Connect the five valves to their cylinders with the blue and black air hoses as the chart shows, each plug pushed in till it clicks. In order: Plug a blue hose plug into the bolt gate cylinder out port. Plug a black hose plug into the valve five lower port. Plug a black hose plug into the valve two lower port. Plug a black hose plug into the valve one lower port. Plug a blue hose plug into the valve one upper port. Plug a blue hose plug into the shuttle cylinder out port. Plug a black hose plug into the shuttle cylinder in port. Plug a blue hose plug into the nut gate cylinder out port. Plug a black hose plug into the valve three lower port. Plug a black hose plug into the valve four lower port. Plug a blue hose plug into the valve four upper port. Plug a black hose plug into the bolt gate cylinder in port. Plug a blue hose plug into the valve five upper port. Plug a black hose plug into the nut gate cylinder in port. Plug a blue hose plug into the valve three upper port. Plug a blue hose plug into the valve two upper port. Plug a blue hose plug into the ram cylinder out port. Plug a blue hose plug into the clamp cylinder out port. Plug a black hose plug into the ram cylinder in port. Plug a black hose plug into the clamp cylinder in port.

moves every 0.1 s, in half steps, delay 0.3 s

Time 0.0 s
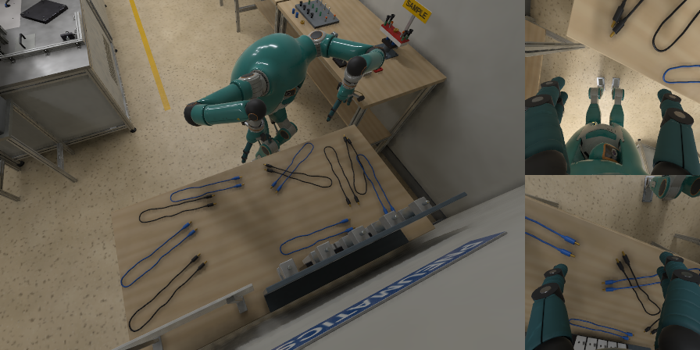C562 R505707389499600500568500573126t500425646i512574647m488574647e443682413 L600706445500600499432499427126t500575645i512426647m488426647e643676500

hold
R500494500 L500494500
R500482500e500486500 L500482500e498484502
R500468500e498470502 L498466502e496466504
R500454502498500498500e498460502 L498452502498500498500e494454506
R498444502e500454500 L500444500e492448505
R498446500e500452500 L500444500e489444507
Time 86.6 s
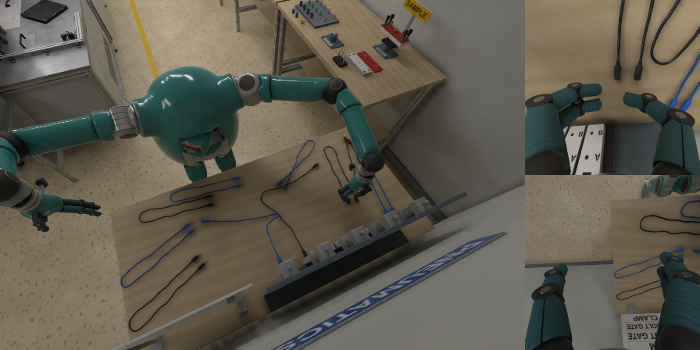C562 R363678302500600501592500540126t500425646i512574647m488574647e316651351 L604723341502599487598501522026t500522630i512479631m488479631e577654419

hold
L500522502
L502542504
L502548504
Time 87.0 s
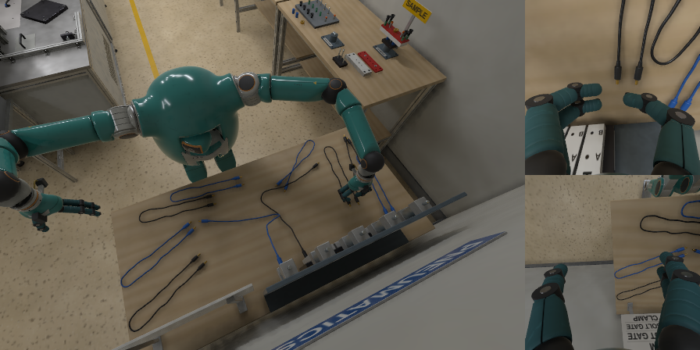C562 R363678302500600501592500540126t500425646i512574647m488574647e316651351 L604723341502599487598501522026t500522630i512479631m488479631e577654419

L502538500
L498522500
L498508500
hold
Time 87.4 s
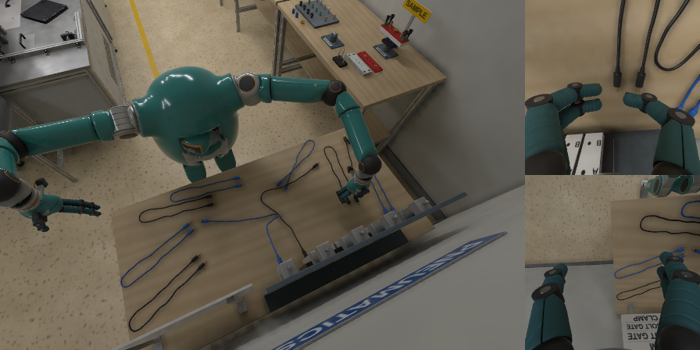C562 R363678302500600501592500540126t500425646i512574647m488574647e316651351 L604730342502599487598501522026t500522630i512479631m488479631e577656418

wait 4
L500502502
L500504504500498500500
L501508508
L501508508500498500500
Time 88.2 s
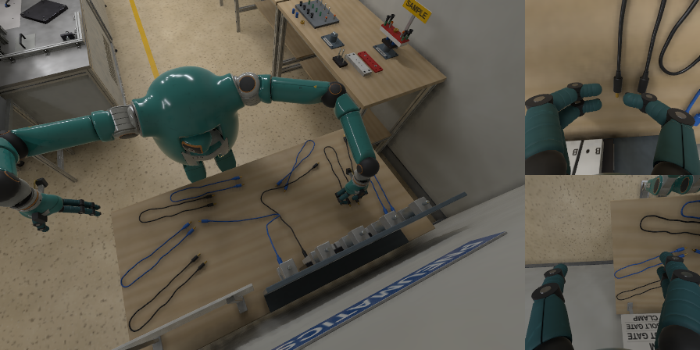C562 R363678302500600501592500540126t500425646i512574647m488574647e316651351 L604733342502599487598501522026t500522630i512479631m488479631e577658418

L501510508500498500500
L501508508500496500500
L499508508
L500508504
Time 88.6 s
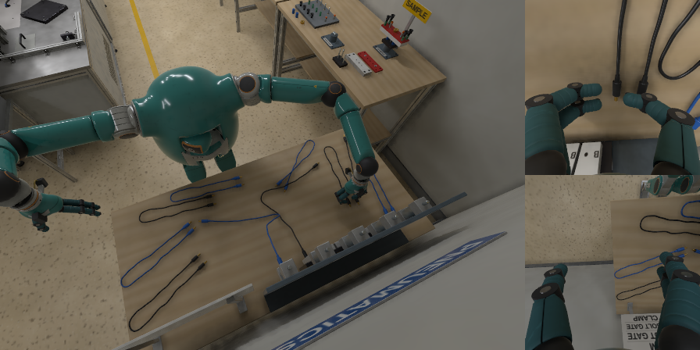C562 R363678302500600501592500540126t500425646i512574647m488574647e316651351 L604734343503599487597501523026t500522630i512479631m488479631e577658419

L500510500
L500508500
L500508500
L500508500
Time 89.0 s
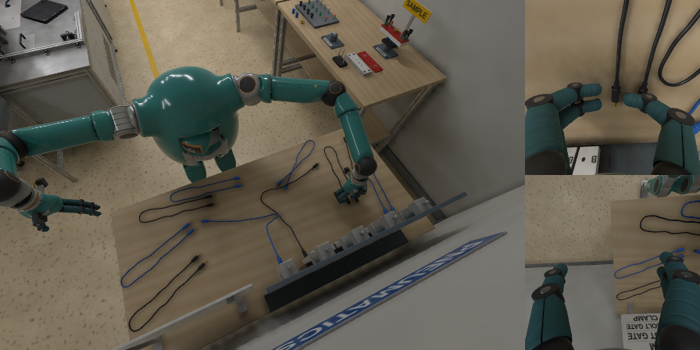C562 R363678302500600501592500540126t500425646i512574647m488574647e316651351 L604736345503599487597501525026t500522630i512479631m488479631e577658420

L500508500
L496506500
L492502497
L490500497
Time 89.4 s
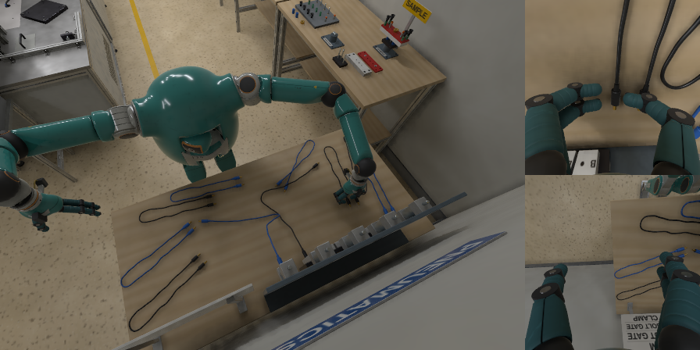C562 R363678302500600501592500540126t500425646i512574647m488574647e316651351 L604738345503599487597501525026t500522630i512479631m488479631e577659420

L492500497
L492500497
L490500497
L490500497
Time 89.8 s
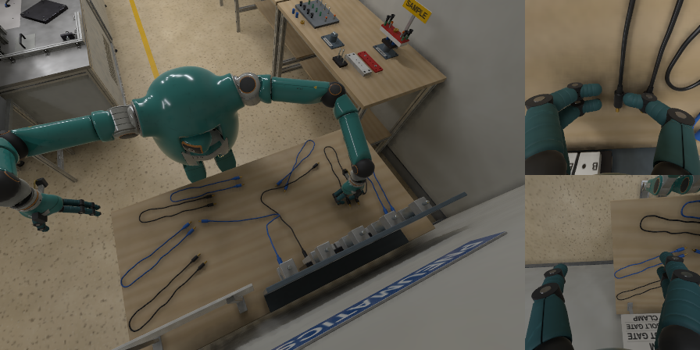C562 R363678302500600501592500540126t500425646i512574647m488574647e316651351 L603739344503599487597501525026t500522630i512479631m488479631e577659420

L492500497
L496504498
L498508500
L500512502
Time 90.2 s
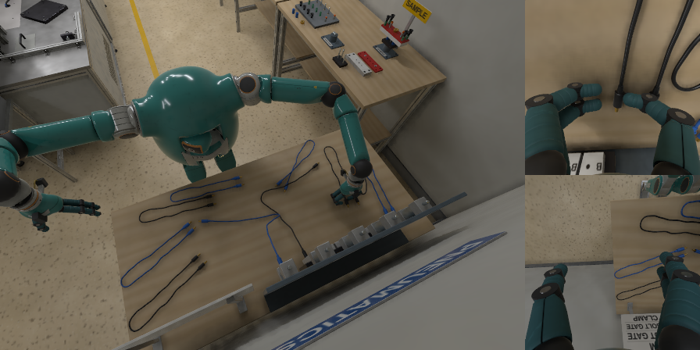C562 R363678302500600501592500540126t500425646i512574647m488574647e316651351 L601739344503599487597500525026t500522630i512479631m488479631e577659420

L500510500
L500510500
L500510500
L500500500
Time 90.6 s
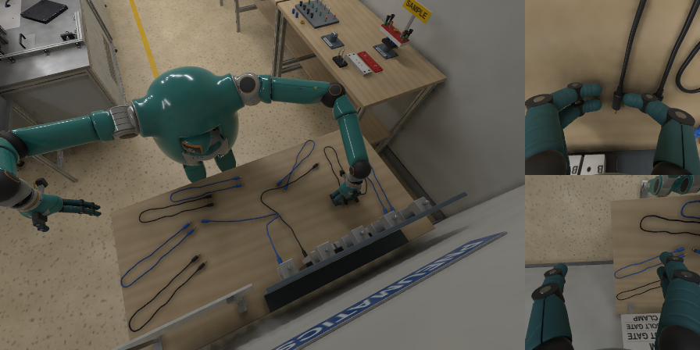C562 R363678302500600501592500540126t500425646i512574647m488574647e316651351 L601740344503599487597501525026t500522629i512479631m488479631e577660420

Li500499502
hold
hold
Li500499502
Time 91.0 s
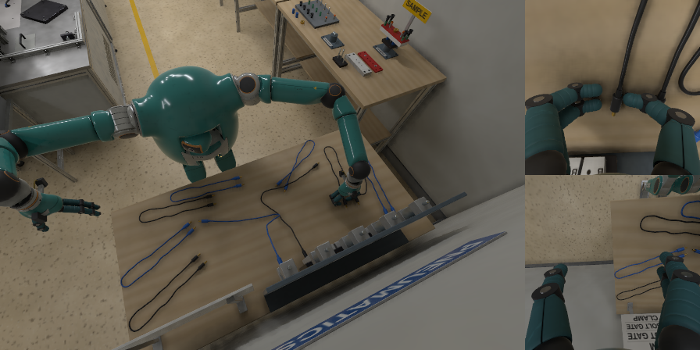C562 R363678302500600501592500540126t500425646i512574647m488574647e316651351 L600741344503599487597501525026t500522629i512480629m488479631e577660419

hold
Lt500495500i500504501m500505500
Li500505500
Li500505500m500505500
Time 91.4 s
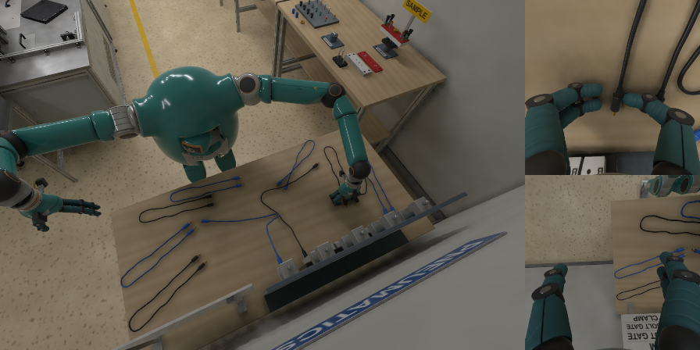C562 R363678302500600501592500540126t500425646i512574647m488574647e316651351 L600741344503599487597501525026t500522630i512479630m488479631e577660420

Lt500497500i500505500m500505500
Lt500497500i500505500m500505500
Lt500497500i500505501m500505500
Lt500499500i500504501m500502500
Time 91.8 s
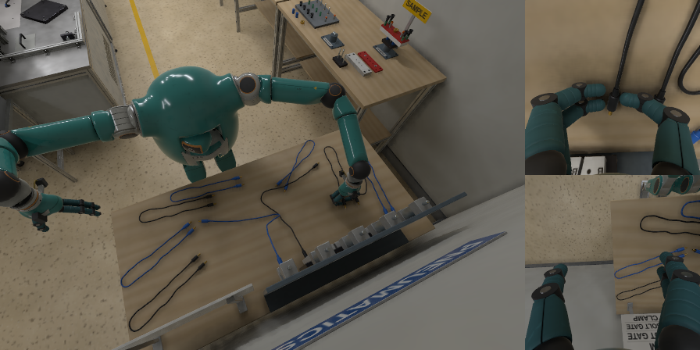C562 R363678302500600501592500540126t500425646i512574647m488574647e316651351 L600741343503599487597501525016t500518630i512484630m488484631e577660420

Lt500502500i500505501m500499500
Li500505500
Li500505500
Lt500495498i500502499m500504498
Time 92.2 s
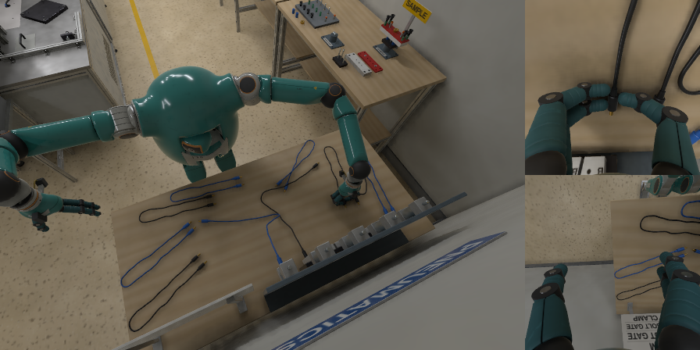C562 R363678302500600501592500540126t500425646i512574647m488574647e316651351 L600741344503599487597501525010t500516630i512490631m488487631e577660420

Lt500489495i500504497m500508496
Lt500485491i500508494m500512494
Lt500485491i500510494m500512494
hold
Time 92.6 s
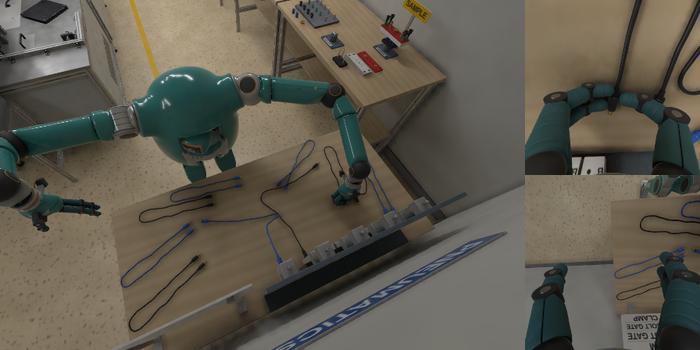C562 R363678302500600501592500540126t500425646i512574647m488574647e316651351 L600741344503599487597501525007t500515629i512493630m488488630e577660420

L500496500i500511494m500512494
L500482500
L500462500t500486492
L500440504
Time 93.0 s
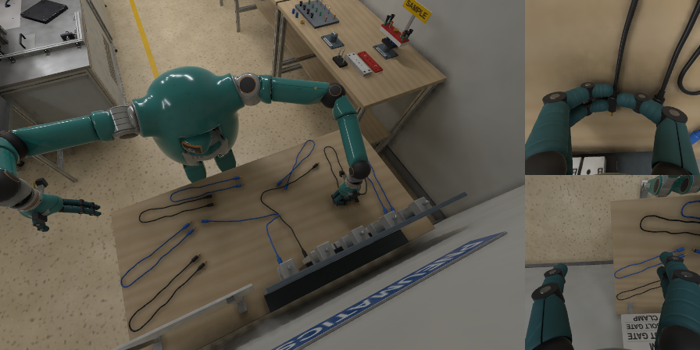C562 R363678302500600501592500540126t500425646i512574647m488574647e316651351 L600741344503599487597501525005t500513629i512493630m488489630e577660420

L497422508
L495402516498500500500
L494390526494498498500
L492382534486494497500
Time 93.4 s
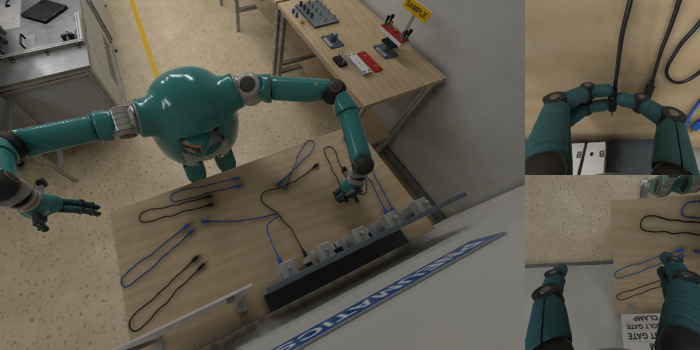C562 R363678302500600501592500540126t500425646i512574647m488574647e316651351 L600731344503599487597500525005t500513629i512493630m488489631e577657421

L490378537478490495500
L489378539472480492500
L489382539469468488500
L488388537467456486500
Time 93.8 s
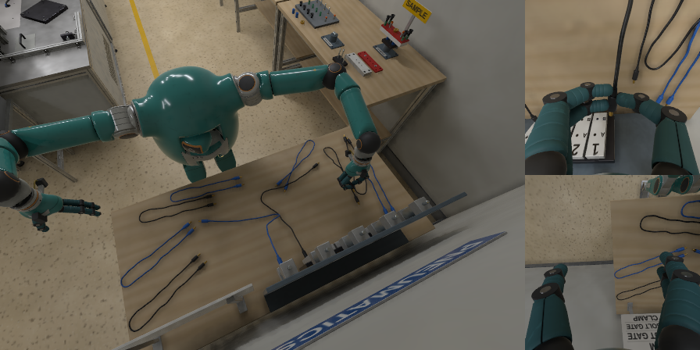C562 R363678302500600501592500540126t500425646i512574647m488574647e316651351 L599707350506598479596500528005t500513629i512493631m488489631e577648432

L488390535467448484500
L490394535471446480500
L490396533473446476500
L492392534472452470500e490498525
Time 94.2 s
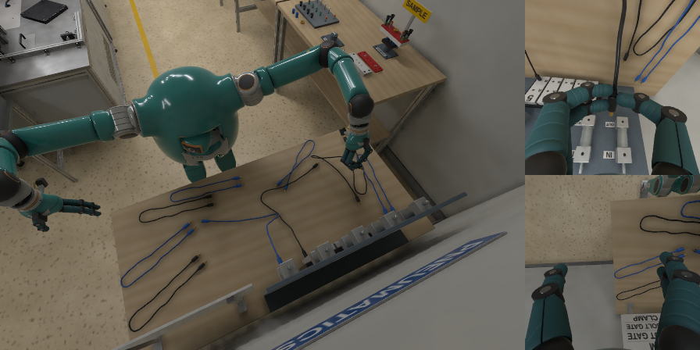C562 R363678302500600501592500540126t500425646i512574647m488574647e316651351 L597682358524589461585500552005t500513629i512492631m488489631e572640452

L492388534470460464500
L494384536469472460500
L496384538471482456500
L498382538471490454500
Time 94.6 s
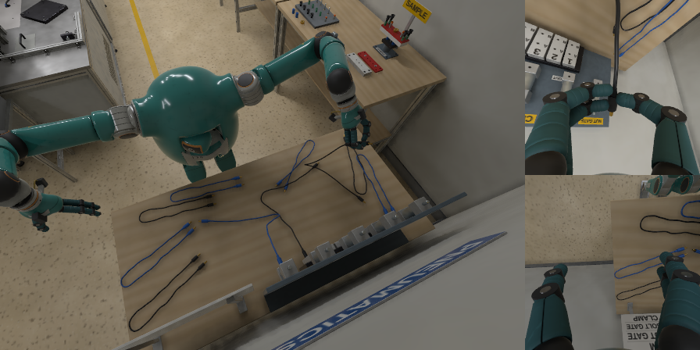C562 R363678302500600501592500540126t500425646i512574647m488574647e316651351 L596658365556572458561500579005t500513629i512492631m488489631e568637461

L498384536473492454500
L500384536475490452500
L500384534475484448500
L500390532473478446500
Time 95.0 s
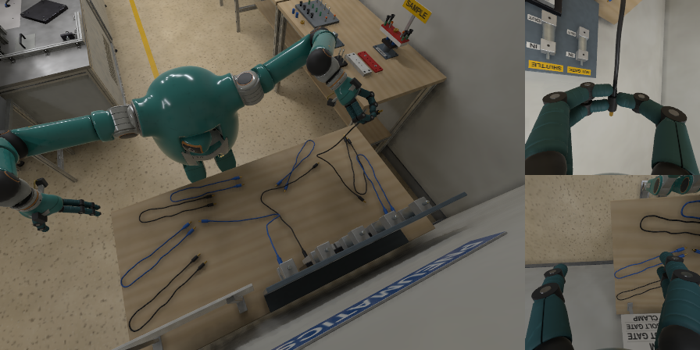C562 R363678302500600501592500540126t500425646i512574647m488574647e316651351 L595632373579539454550500587005t500513629i512492631m488489631e565637467

L500398534476476444500e505500490
L499400542479476447500e504502494
L501400552483474451500
L502414564490474463500
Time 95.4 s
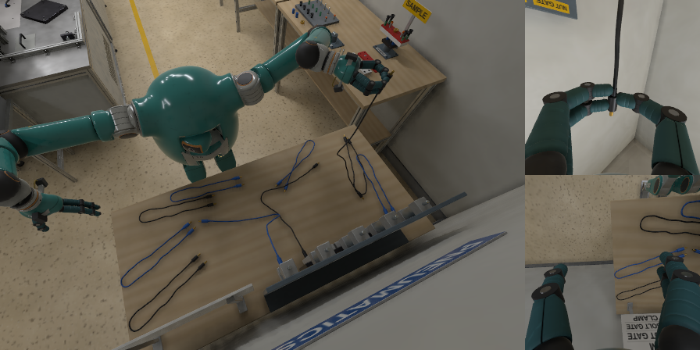C562 R363678302500600501592500540126t500425646i512574647m488574647e316651351 L596606381592498462538500592005t500513629i512492631m488489631e563637470

L502436568496476476500i500513492m500513493
L501460570497474486500
L500480564499474492500
L501494552500478496500
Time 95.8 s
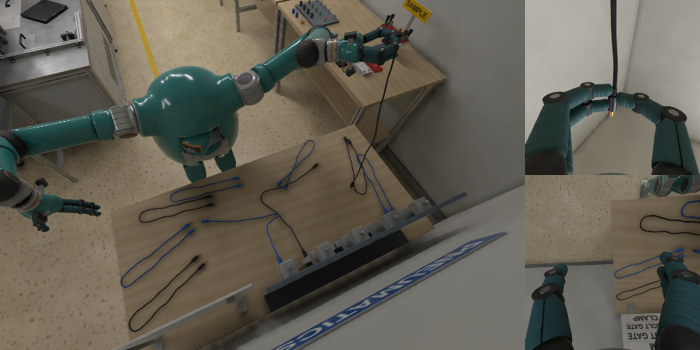C562 R363678302500600501592500540126t500425646i512574647m488574647e316650351 L596585396592465482519500598005t500513629i512493631m488489631e562637471

L501498540500482498500
L501500522
L500500506
hold
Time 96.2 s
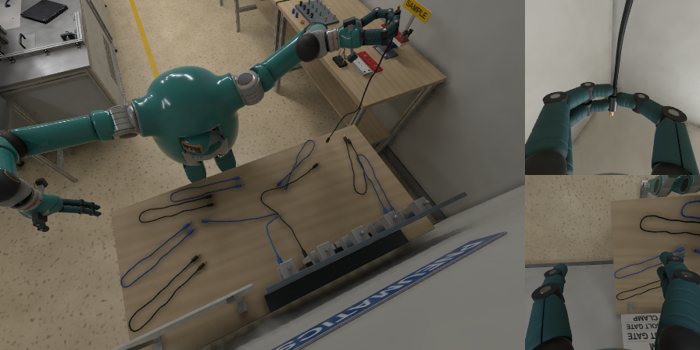C562 R363678302500600501592500540126t500425646i512574647m488574647e316650351 L596582408592461498502500600005t500513629i512493631m488489631e560636475

hold
hold
hold
L500518500
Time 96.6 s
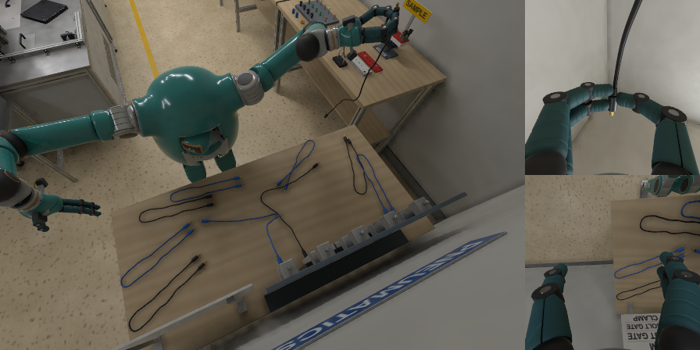C562 R363678302500600501592500540126t500425646i512574647m488574647e316650351 L596582409592461499501500600005t500513629i512493631m488489631e559636475

L500536500
L500536500
L500526500
L500520500
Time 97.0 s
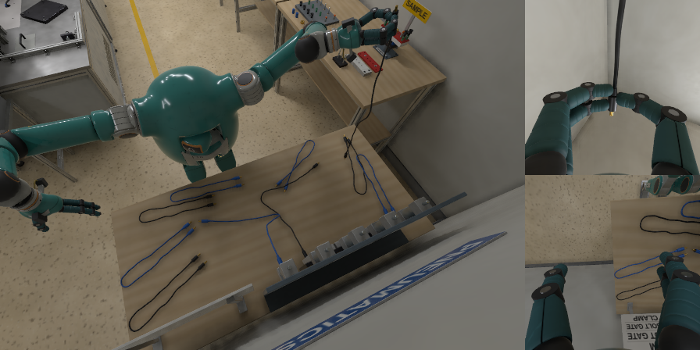C562 R363678302500600501592500540126t500425646i512574647m488574647e316650351 L596585409592461499501500600005t500513629i512493631m488489631e559636476

L500518500
L500518500500500502500
L500516500
L500516500
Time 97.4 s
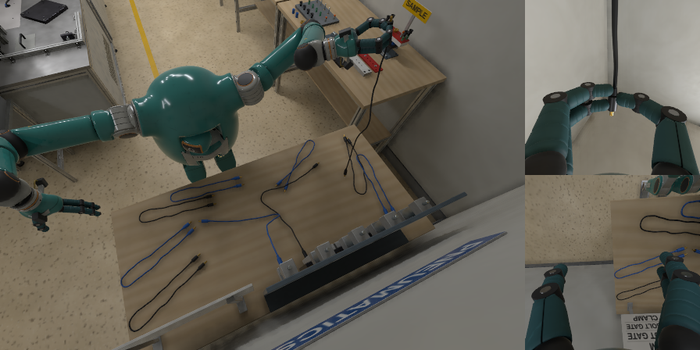C562 R363678302500600501592500540126t500425646i512574647m488574647e316650351 L596590408592461499501500600005t500513629i512493631m488489631e557637479

L498516500
L488520493500504504500
L479524487501510510500e506510494
L471530482503520522500
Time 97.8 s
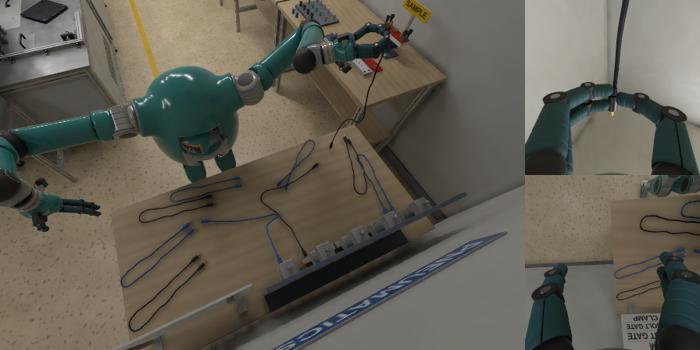C562 R363678302500600501592500540126t500425646i512574647m488574647e316650351 L596594409592461499501500600005t500513629i512493631m488489631e556637480

L467534480504530534500e493512516
L461538479507538543500e482510527
L457542477511542547500
L457542477517544547500
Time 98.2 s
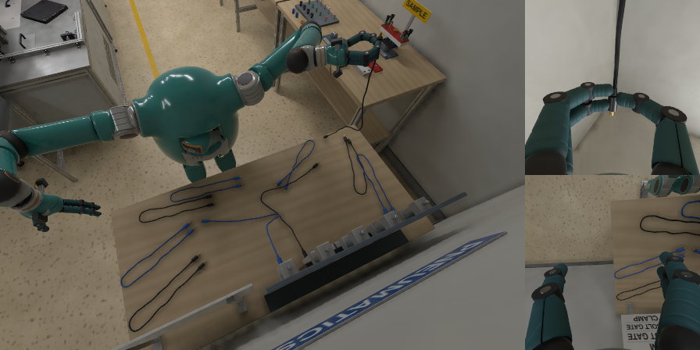C562 R363678302500600501592500540126t500425646i512574647m488574647e316651351 L591600405595472488512500599005t500513629i512493631m488489631e557639480

L462542475521544547500
L464542476525544548500
L464540476527546546500
L464538476531546540500
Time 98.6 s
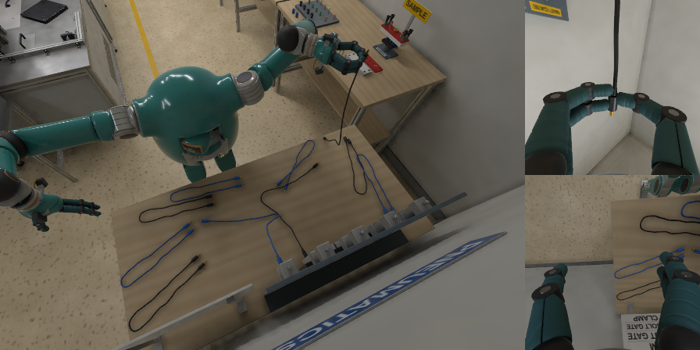C562 R363678302500600501592500540126t500425646i512574647m488574647e316651351 L582610400591507458542499591005t500513629i512493631m488489631e554642484

L464538476534546536500e522498475
L462544471536548534500t500487492i500511494m500512494e524496470
L460550469536550528500t500486491i500512493m500512493e522494469
L454560463537550522500t500489494i500509495m500510495e520490469
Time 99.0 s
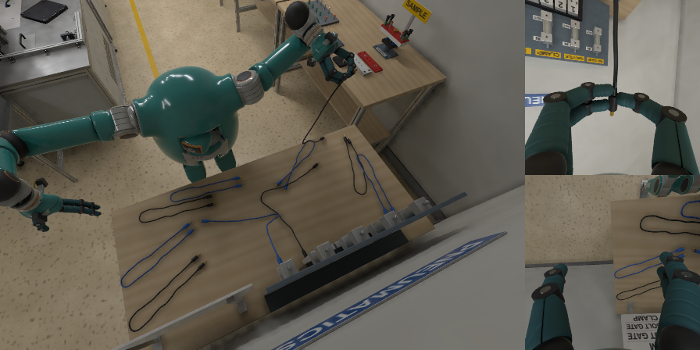C562 R363678302500600501592500540126t500425646i512574647m488574647e316651351 L573619394565543437570499572005t500513629i512493631m488489631e555643483

L449566457535546518500t500488493i500510494
L451584447533536514500t500489494i500509495
L458596437529528512500
L472604432527516510500
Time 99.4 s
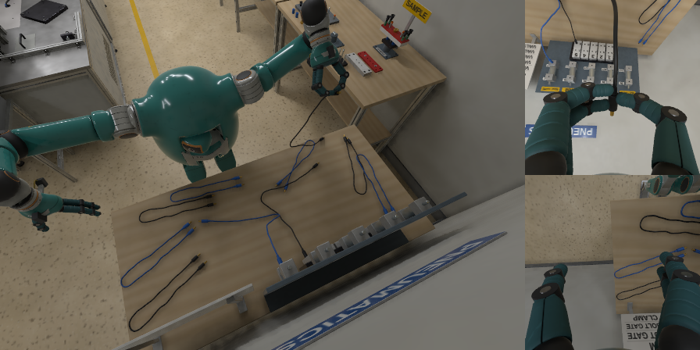C562 R363678302500600501592500540126t500425646i512574647m488574647e316651351 L563631387530570435591500542005t500513630i512493631m488489631e560642477

L488606431528508508500t500487492i500511494m500511494
L506608432526502506500t500486491i500512493m500512493
L521606431522500505500t500485490i500513492m500513492
L531604432514500505500
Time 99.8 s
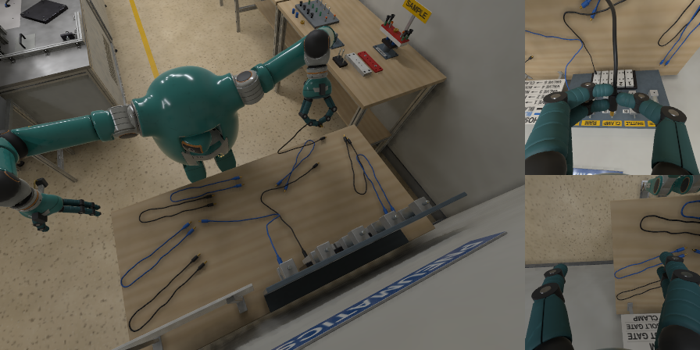C562 R363678302500600501592500540126t500425646i512574647m488574647e316651351 L555652373513585449597500526005t500513630i512493631m488489631e564638469

L534604434508500503500
L534606434
L534606434
L536604434
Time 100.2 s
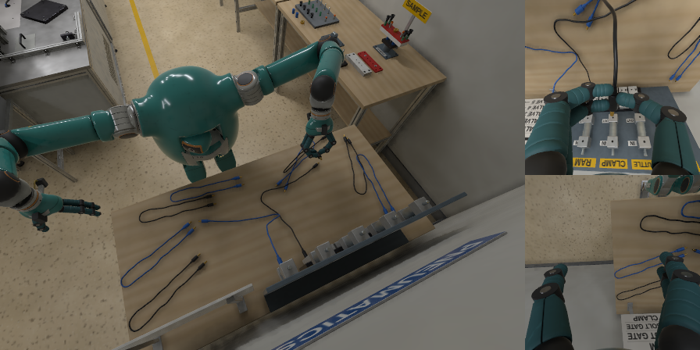C562 R363678302500600501592500540126t500425646i512574647m488574647e316651351 L560675359509592462597501525005t500513630i512493631m488489631e570637454

L537602432498498498500
L537600430502494500500e513534425
L537598426506490500500e510536412
L539588418514482503500e501540388
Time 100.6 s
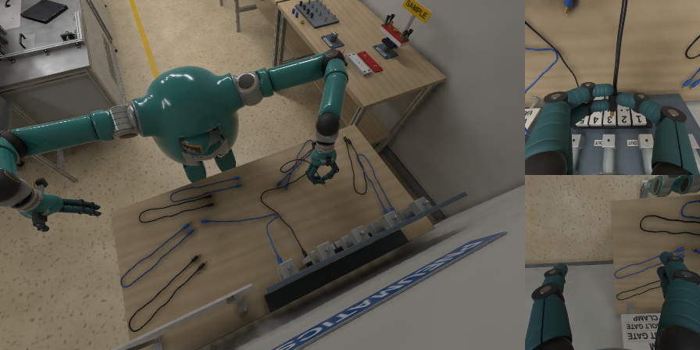C562 R363678302500600501592500540126t500425646i512574647m488574647e316651351 L567698345509593463597501525005t500513630i512493631m488489631e574642442

L540580416520474505500
L537560422522472507500
L533548432520476507500
L528532438510484503500
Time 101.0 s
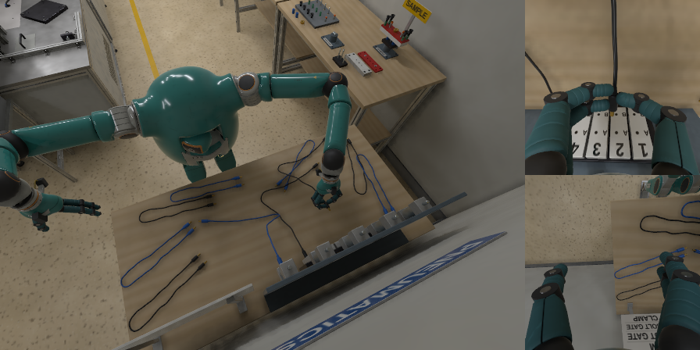C562 R363678302500600500592500540126t500425646i512574647m488574647e316651351 L576721326509596474593501537005t500513630i512493631m488489631e576653416

L526526444502494500500
L523518453
L516512465
L507506480t500486491i500512493m500512493
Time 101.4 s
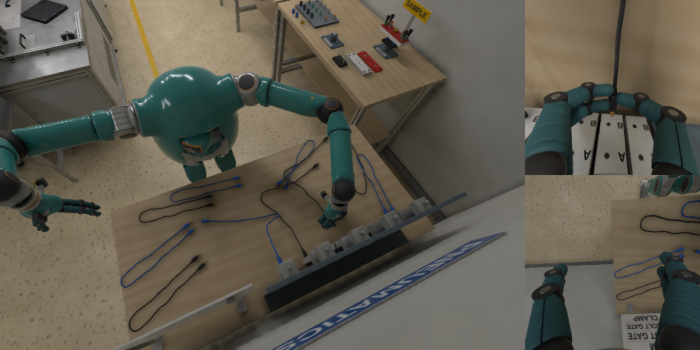C562 R363678302500600501592500540126t500425646i512574647m488574647e316651351 L581729315508598484588500547005t500513630i512493631m488489631e572659399

Lt500489493i500510494m500510495
hold
L502500500
hold
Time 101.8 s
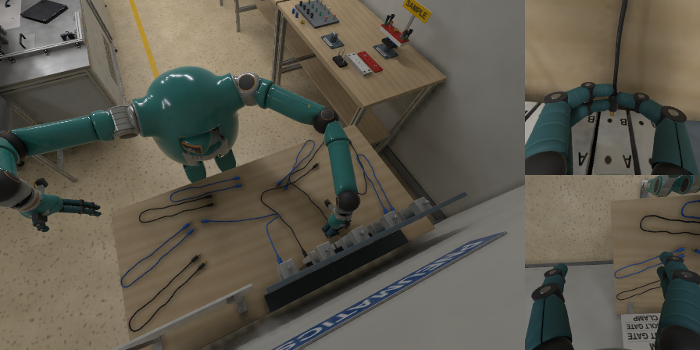C562 R363678302500600501592500540126t500425646i512574647m488574647e316651351 L584732308508598484588500547005t500513630i512493631m488489631e568663391

hold
hold
hold
L502498496500502500500
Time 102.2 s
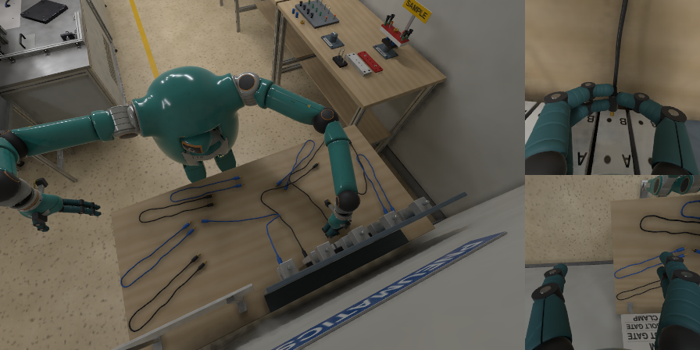C562 R363678302500600501592500540126t500425646i512574647m488574647e316651351 L584732308508598484588500547005t500513630i512493631m488490631e568663391

L503498490500506500500
L503496488500508500500
L503498490500508500500
L505502490
L505506492
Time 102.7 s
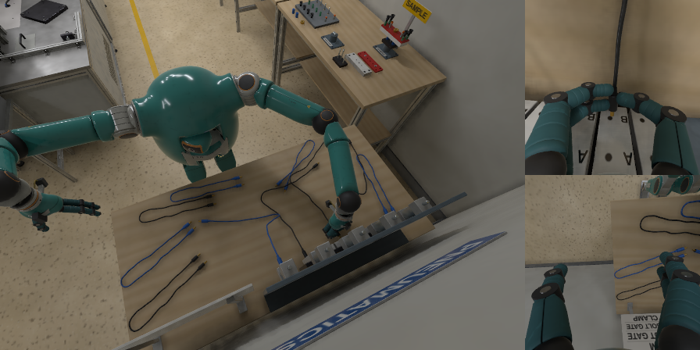C562 R363678302500600501592500540126t500425646i512574647m488574647e316651351 L584731307508598484589500545005t500513630i512493631m488490631e567664390

L505506492
L505504492
L505498492t500488493
L505494490t500486492i500511493m500512494
